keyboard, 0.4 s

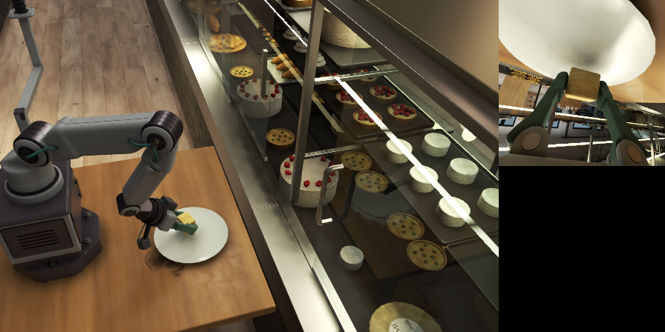R -152 882 810, 50 75 44, -65 -1 76, 44. Camera 1632, 2 64 77, 100 -2 0

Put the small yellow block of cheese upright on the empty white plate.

> d8 f17 s8 e1 x2
